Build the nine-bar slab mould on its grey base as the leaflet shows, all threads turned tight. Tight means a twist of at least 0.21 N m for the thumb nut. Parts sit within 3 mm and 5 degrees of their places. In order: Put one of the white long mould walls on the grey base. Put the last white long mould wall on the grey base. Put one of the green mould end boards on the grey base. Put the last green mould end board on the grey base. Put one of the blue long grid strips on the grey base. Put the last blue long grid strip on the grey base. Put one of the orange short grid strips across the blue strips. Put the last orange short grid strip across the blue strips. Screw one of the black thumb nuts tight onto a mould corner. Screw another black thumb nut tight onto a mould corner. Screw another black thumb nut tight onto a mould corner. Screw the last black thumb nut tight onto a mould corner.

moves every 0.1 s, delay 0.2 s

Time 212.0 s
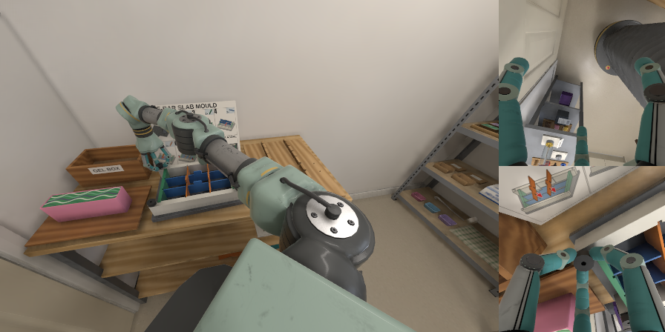C541 R405614389500600500568500427021t500483646i517510646m484510646e465555351 L399561207500600500552500585142t500582647i571459647m429459647e397525140 E441540

R502500499500500500500
hold
Rt501509496i484492492
hold
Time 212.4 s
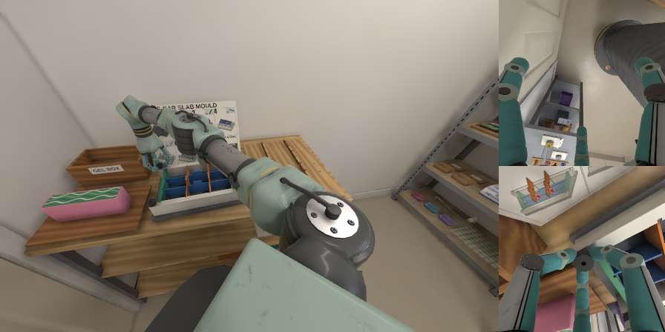C541 R405614389500600500566500425021t500483646i517510646m484510646e465555351 L399561207500600500552500585142t500582647i571459647m429459647e397525140 E441540

Rt501505498i491496497m507496497
R502499499t500499500i499500500m500499500
R503499498t500498500i501501500m499501500
Rt500497500i502501500m498501500
R505500497t500497500i503501500m497502500
R506499496t500491500i507504500m492504500
R507498495e509506507 Le499500501
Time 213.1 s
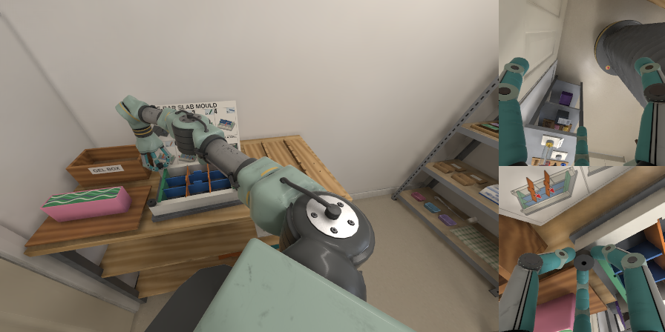C541 R406614389501600500566500425025t500481646i519511646m483511646e465555351 L399561207500600500552500585142t500582647i571459647m429459647e397525140 E441540

R506497494t500493500i503502500
R511497497t500497501m497501501
R519498501
R527499499
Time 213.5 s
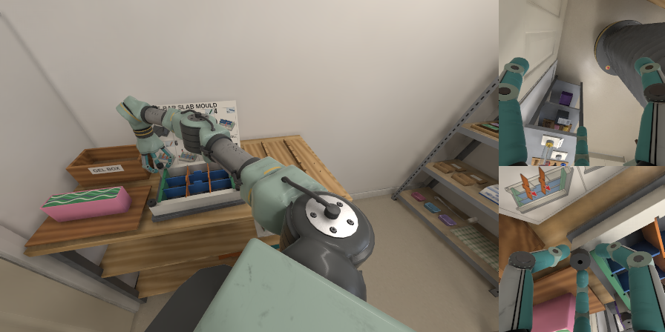C541 R407614388500600500567500425040t500473646i525514646m476514646e469556354 L399561207500600500552500585142t500582647i571459647m429459647e398525140 E441540

R530499490
R524498479i501500500
R512498470t500503499
R496498469
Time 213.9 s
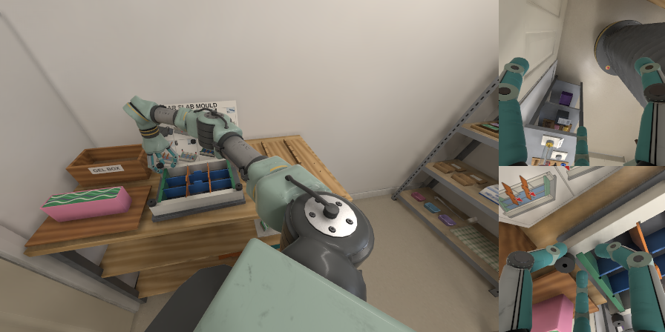C541 R412614388500600501567500425044t500469647i525514646m474515647e479557361 L399561207500600500552500585142t500582647i571459647m429459647e398525140 E441540

R480499475t500504499
R470499489t500501499
R469500506t500498500
R479500520
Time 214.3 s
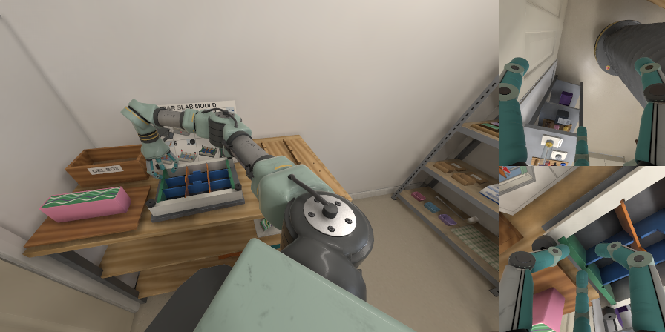C541 R414613379500600501566500425042t500473646i526514646m474515647e482558363 L399561207500600500552500585142t500582647i571459647m429459647e397525140 E441540

R495499527t500496501
R511498525500500501500t500498501
R523498520
R529499509
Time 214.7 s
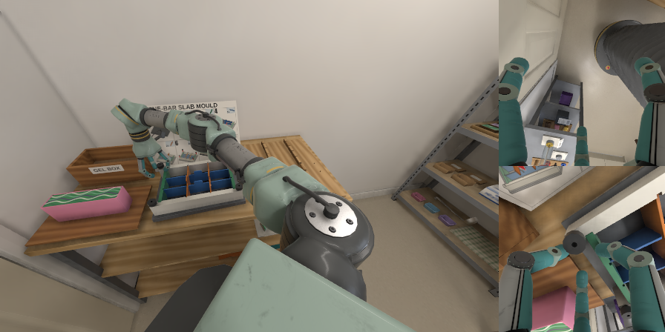C541 R407614383501600500567499425043t500472646i526514646m474515647e472557356 L399562207500600500552500585142t500582647i571459647m429459647e398525140 E441540

R531499495
R524500481t500504499
R512499470
R495499469t500505499
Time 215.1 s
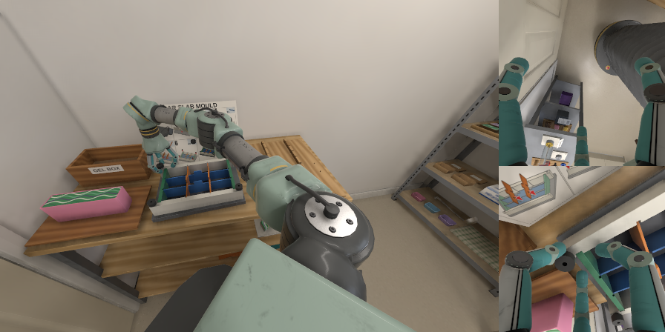C541 R413613387500600500567500425046t500467647i526514646m474515647e479557361 L399561206500600500552500585142t500582647i571459647m429459647e398525140 E441540

R480498475t500505499
R470499489
R469499506t500498501
R480500519t500497501
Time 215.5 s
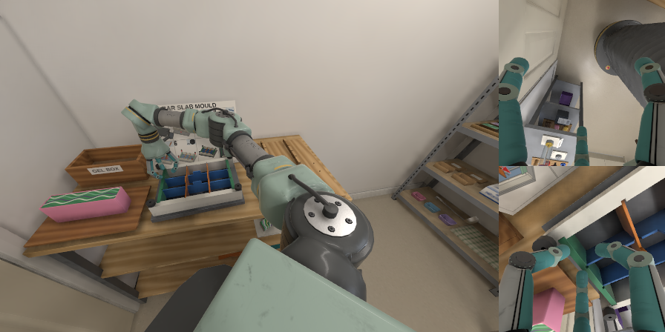C541 R415614380500600500566500425042t500473646i526514646m474515647e482558363 L399561207500600500552500585142t500582647i571459647m429459647e397525140 E441540

R495499527t500495501
R511498525
R523498520
R530499509
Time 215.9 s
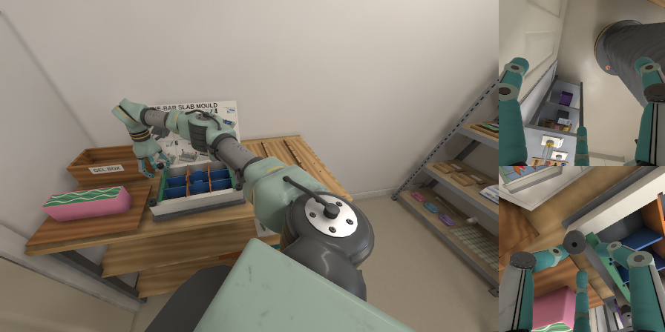C541 R407614383500600500567500426042t500472646i526514646m474515647e472556356 L399562207501600500552500585142t500582647i571459647m429459647e398525140 E441540

R531499495
R524499481t500504499
R511499470
R495499469t500504499
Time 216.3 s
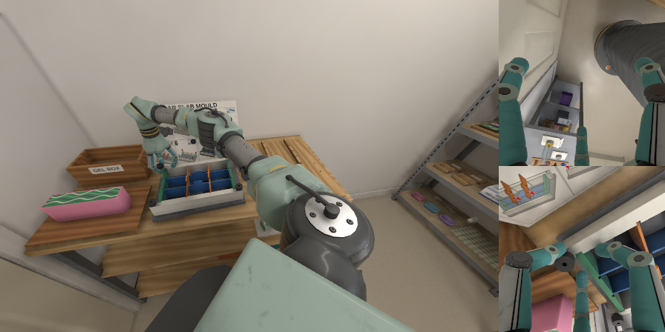C541 R413614387500600500567500425046t500467647i526514646m474515647e480557361 L399561206500600500552500585142t500582647i571459647m429459647e398525140 E441540

R480499475
R471499489
R470499506
R480499520t500497501
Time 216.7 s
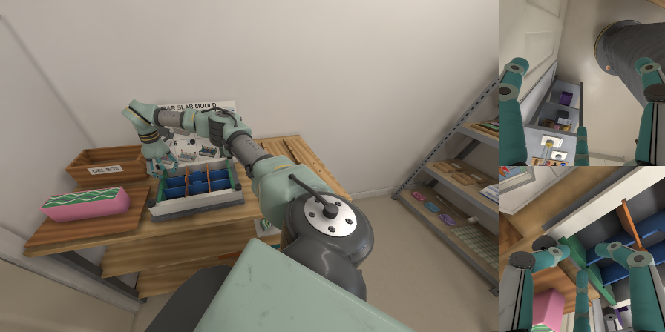C541 R414614379500600500566500425041t500474645i526514646m474515647e482558363 L399561207500600500552500585142t500582647i571459647m429459647e397525140 E441540

R495499527t500496501
R510499525
R523498521t500497501
R530499510
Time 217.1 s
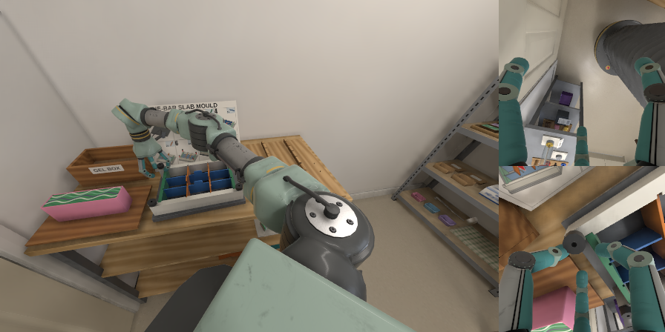C541 R407614382500600500567500425042t500473646i526514646m474515647e472556356 L399562207500600500552500585142t500582647i571459647m429459647e398525141 E441540

R532499496e536510521
R525500481t500504499e531509518
R512499471t500505499e518509509
R495499469t500506499
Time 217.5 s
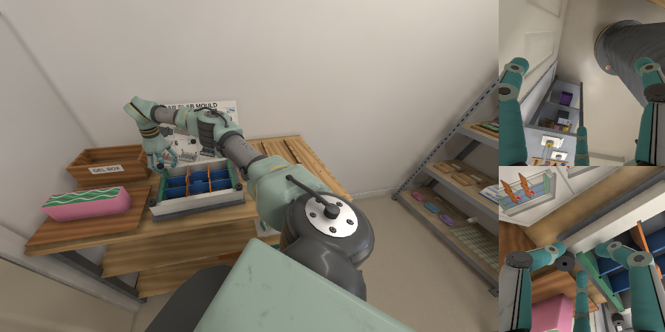C541 R413614387500600500567500426046t500466648i526514646m474515647e480557361 L399561206500600500552500585142t500582647i571459647m429459647e398525140 E441540

R479498475t500505499
R470499489
R470500506
R480499519t500497500
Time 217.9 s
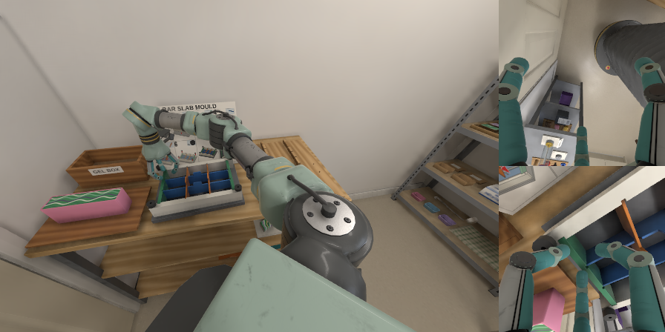C541 R414615379500600500566500425041t500474646i526514646m474515647e482560363 L399562207500600500552500585142t500582647i571459647m429459647e396525140 E441540

R496498527
R506498524t500497501
hold
hold
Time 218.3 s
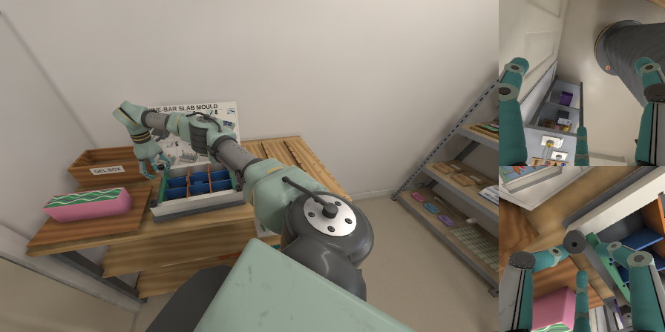C541 R407615383500600500567500425042t500472646i526514646m474515647e472558356 L399563207500600500552500585142t500582647i571459647m429459647e398526140 E441540

hold
hold
Rt500501499
hold
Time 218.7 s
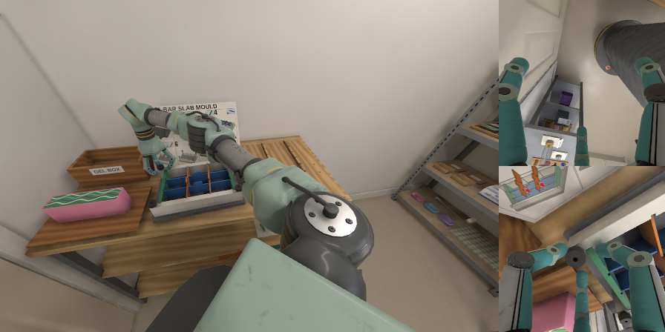C541 R408615387500600500567500425044t500469647i526514646m474515647e472558356 L399563206500600500552500585142t500582647i571459647m429459647e397526140 E441540

Rt500501499
hold
R503499498
Rt500502500
hold
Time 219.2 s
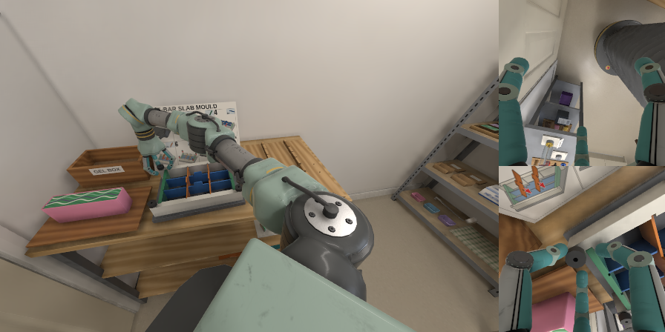C541 R408615387500600500567500425044t500470646i526514646m474515647e472558356 L399563207500600500552500585142t500582647i571459647m429459647e397526140 E441540

hold
hold
R512499502
R522499503t500503499
R529499497
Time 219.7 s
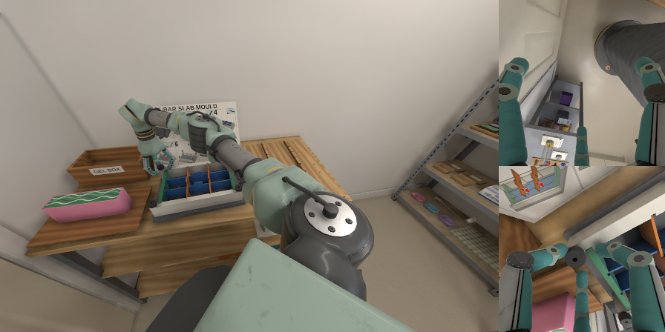C541 R408615387500600500567500425044t500469647i526514646m474515647e472558356 L399563207500600500552500585142t500582647i571459647m429459647e397526140 E441540

R529499487
R519499475t500506499
R504499468
R486498472t500503499
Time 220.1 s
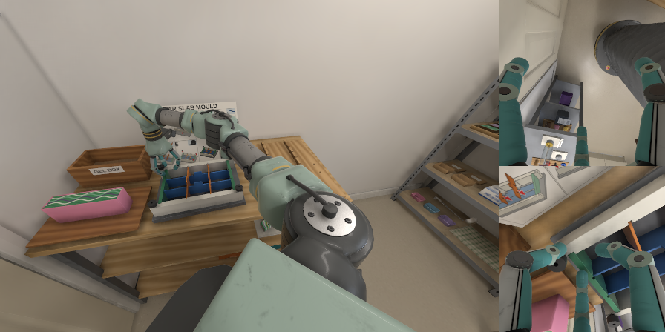C541 R416615385500600500566500425044t500469647i526514646m474515647e482559362 L399563206500600500552500585142t500582647i571459647m429459647e397526140 E441540

R474499482
R471499499t500498500
R476499514t500497501
R489498524t500496501
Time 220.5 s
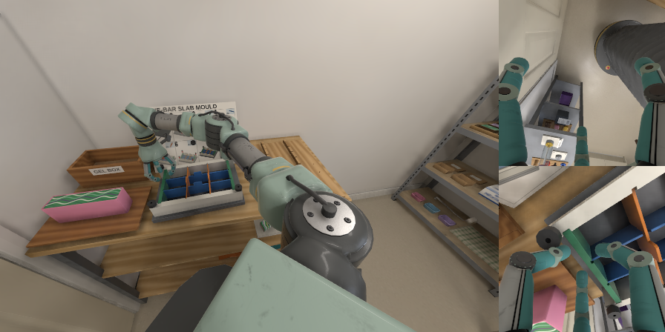C541 R411616378500600500567500425041t500474646i526514646m474515647e481560362 L399563207500600500552500585142t500582647i571459647m429459647e397526140 E441540

R503499527t500498501
R518499524
R527499517t500499500
R532499504
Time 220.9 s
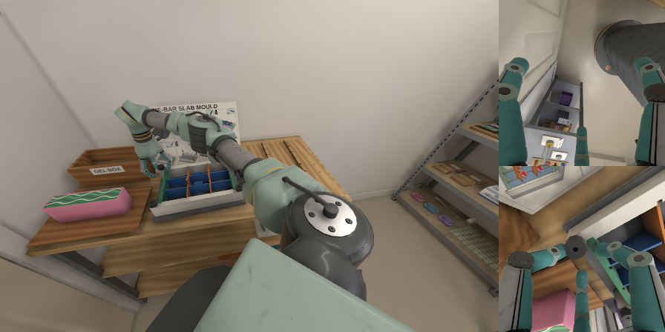C541 R407615384500600500567500426044t500470647i526514646m474515647e473558356 L399563207500600500552500585142t500582647i571459647m429459647e398526140 E441540

R530499489t500504499
R519499475t500505499
R505499468t500506499
R487499472t500505499
